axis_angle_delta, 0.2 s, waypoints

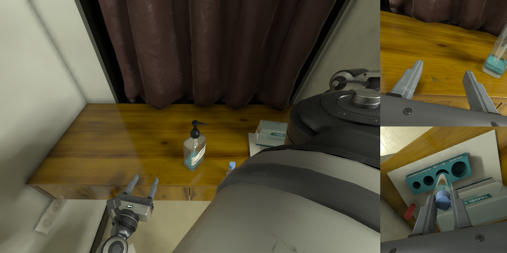R 41 -605 922, 0 0 -100, 91 40 0, 21. L 383 -150 812, 52 -84 -17, -85 -53 0, 62. Base. Head -48 45. Camera 94 -60 1338, 47 -52 -71, -74 -67 0

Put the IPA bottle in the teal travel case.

right position: 0.0 0.0 0.0; gripper: 1.1
left position: 0.0 0.0 0.0
base: 0.0 0.0 0.0
